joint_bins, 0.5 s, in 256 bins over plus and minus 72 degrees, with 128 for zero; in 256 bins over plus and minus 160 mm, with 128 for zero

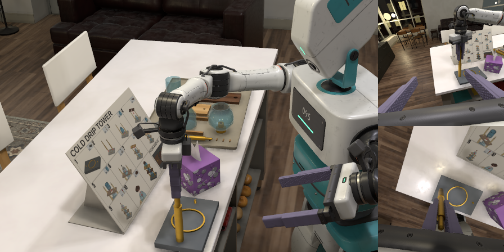R joints 98 -5 -77 52 -91 104 73, 527 39 201, 0 0 -100, -27 -96 0, 16. L joints 13 52 55 135 -76 99 4, 357 318 349, 74 -52 -42, -58 -82 0, 128. Torso joints 392. Base. Camera 707 1114 1055, -17 -84 -52, -97 23 -4

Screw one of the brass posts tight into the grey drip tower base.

128 128 127 127 129 127 234 0 128 128 128 128 128 128 128 255 128 128 128 128
